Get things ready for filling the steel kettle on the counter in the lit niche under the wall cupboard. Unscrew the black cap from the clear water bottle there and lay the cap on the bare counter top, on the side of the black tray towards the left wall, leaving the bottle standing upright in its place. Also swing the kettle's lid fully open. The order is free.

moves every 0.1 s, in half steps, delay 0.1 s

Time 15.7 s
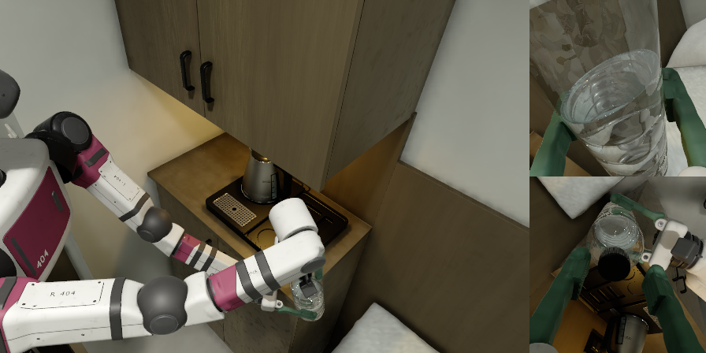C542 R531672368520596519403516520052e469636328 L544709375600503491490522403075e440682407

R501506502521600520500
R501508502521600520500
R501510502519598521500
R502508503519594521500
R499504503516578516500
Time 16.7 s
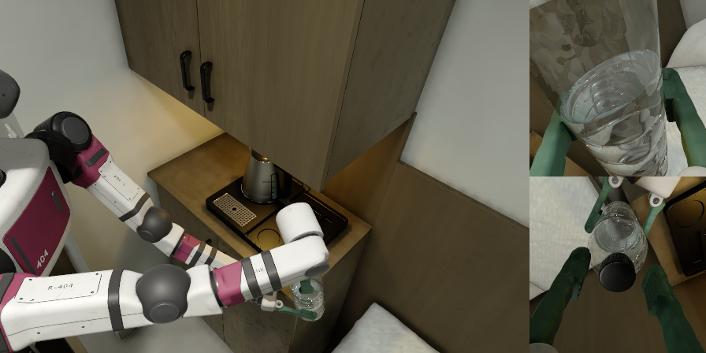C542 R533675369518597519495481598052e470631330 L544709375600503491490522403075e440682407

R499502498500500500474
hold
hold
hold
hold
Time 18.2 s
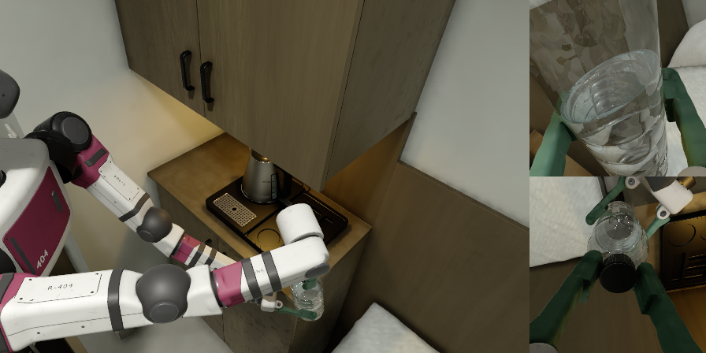C542 R533676369518597519460489591031e470631330 L544709375600503492491522403075e441682407

R497498499482410481500
R496498498482404481500
R497498499482402481500
R497498499482404481500
R496498501482404481500
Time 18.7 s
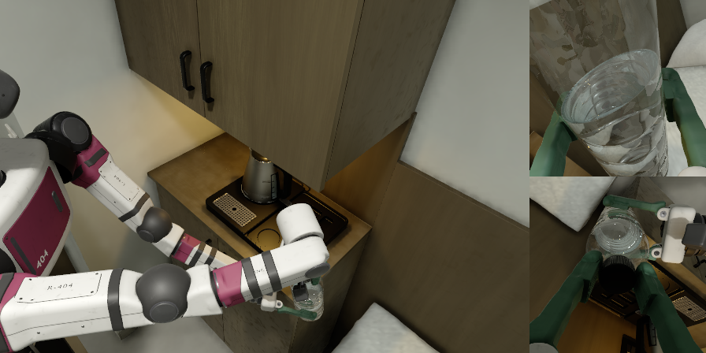C542 R533676369518597519404513527030e470630331 L544709375600503491490522403075e440682407

R496498501482406481500
R496498501483406482500
R497498499482404483500
R497496499482404481500
R496498501482406481500
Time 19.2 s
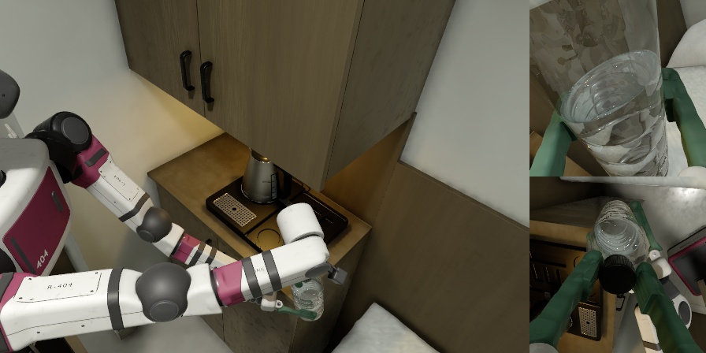C542 R533675369518597519425526439030e470630331 L544709375600503491490522403075e440682407

R494498499483410482500
R497498499484416484500
R497498499485426486500
R497498499488442489517
R496498501493466493500
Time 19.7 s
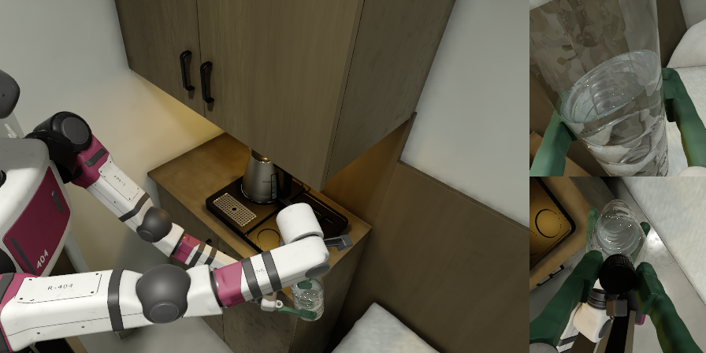C542 R533675369518596519495520402030e470630330 L544709375600503491490522403075e440682407

hold
hold
hold
hold
R497498499501504502500
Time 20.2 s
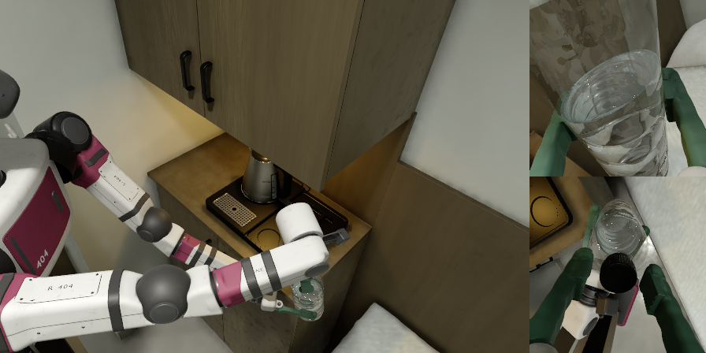C542 R533675369518597519505518402047e470631330 L544709375600503491490522403075e440682407

R497498499505526504500
R497498499508550509500
R497498499515574514500
R497496499517590518500
R497500499518596519500
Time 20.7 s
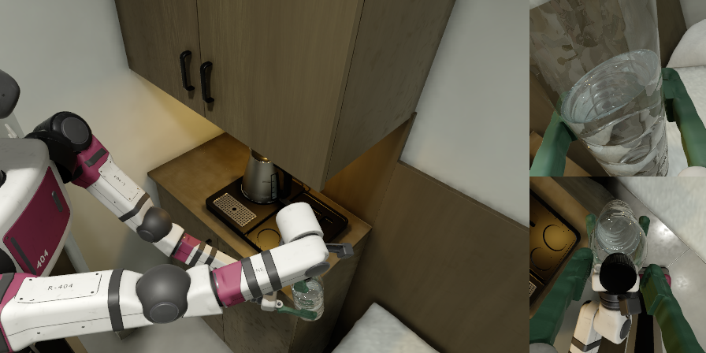C542 R533675369518597519460525412047e470631330 L544709375600503491490522403075e440682407

R497498499520598518500
R496498501520598518500
R497498499518596519500
R497498499518596519500
R497498499518598519500
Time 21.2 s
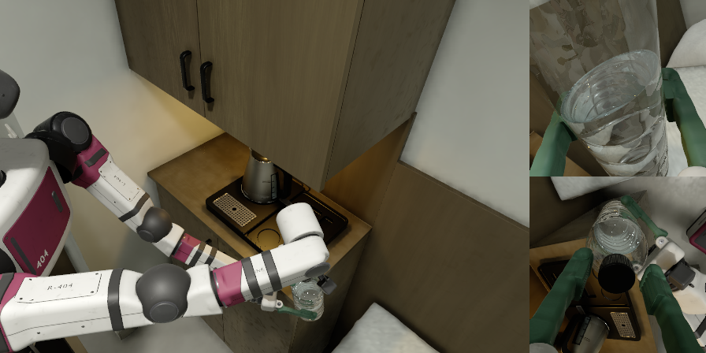C542 R533675369518597519403521485047e470630331 L544709375600503491490522403075e440682407

R497500499518598519500
R497498499518598517500
R497498499518598517500
R496498501518596519500
R497498502518596519500
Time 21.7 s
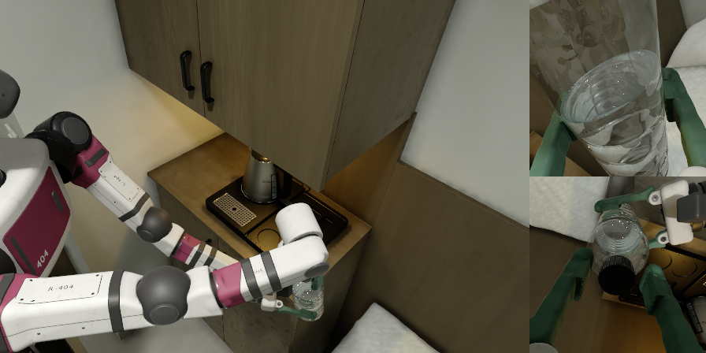C542 R533675369518597519431499572047e470631330 L544709375600503491490522403075e440682407

R498498501520598518500
R497498499520598518500
R497498499518598519500
R497498499518598519500
R497498499518598519500
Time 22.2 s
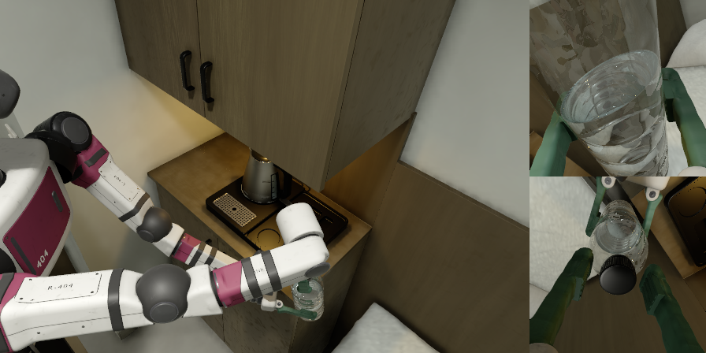C542 R533675369518597519519478596047e470631330 L544709375600503491490522403075e440682407

R497498499518598519500
R497498499518596519500
R496498501518596519500
R497498499517598518500
R497498499517598518500
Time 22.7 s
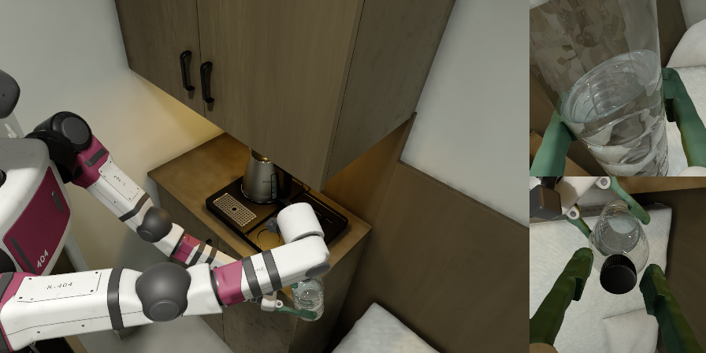C542 R533675369518597519591476535047e470630331 L544709375600503491490522403075e440682407

R496498501520598518500
R496498501520598518500
R497500499518594519500
R497498499515576514500
R497498499509554510500
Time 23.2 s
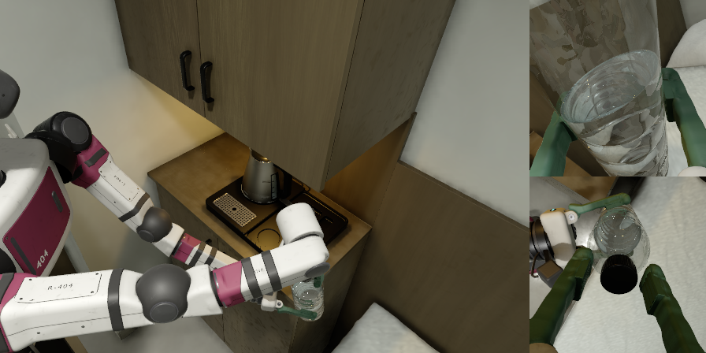C542 R533675369518597519584495446047e470630331 L544709375600503491490522403075e440682407

R497498499504530507500
hold
hold
hold
R497500499502500499479
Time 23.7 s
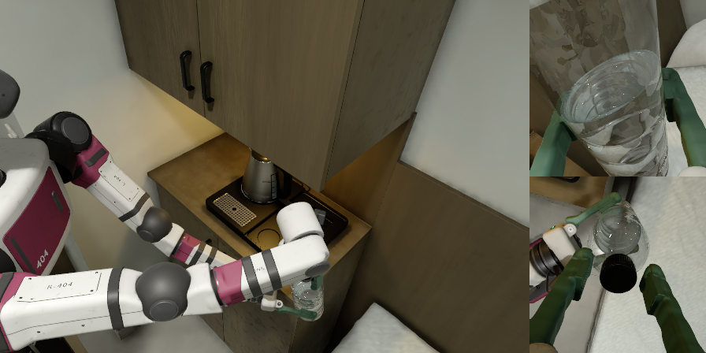C542 R533675369518597518573500431047e470630331 L544709375600503491490522403075e440682407

hold
R497498499
hold
hold
hold
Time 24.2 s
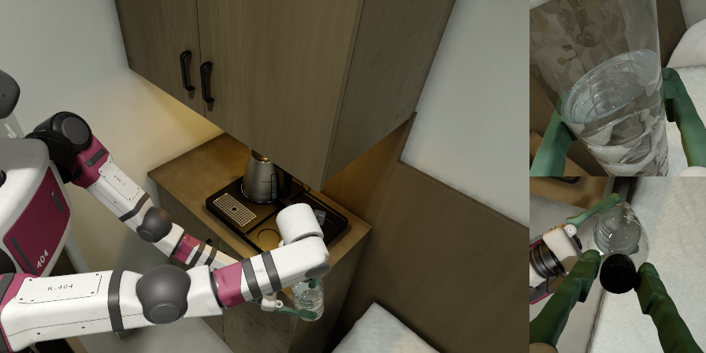C542 R533675369518596519573500431035e470631330 L544709375600503491490522403075e440682407

R496498501
hold
R497498499496486498495
R497498499493462493500
R497498499488436486500
